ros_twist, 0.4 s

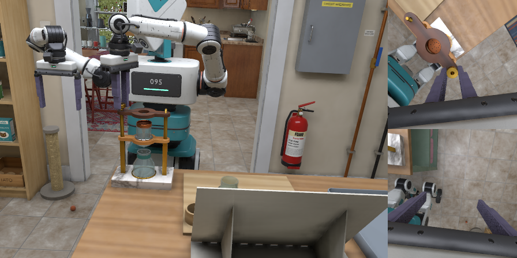R 280 -341 232, 0 0 -100, 0 -100 0, 128. L 393 -75 289, -1 0 -100, 89 -45 -1, 27. Base. Camera 1418 216 608, -93 -4 -36, -6 100 5

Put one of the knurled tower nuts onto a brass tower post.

right_twist: {linear: {x: 0.000, y: 0.000, z: 0.000}, angular: {x: 0.00, y: 0.00, z: 0.00}}
right_gripper: {position: 0.128}
left_twist: {linear: {x: 0.000, y: -0.001, z: -0.009}, angular: {x: 0.00, y: -0.01, z: -0.25}}
left_gripper: {position: 0.016}
cmd_vel: {linear: {x: 0.000, y: 0.000}, angular: {z: 0.000}}
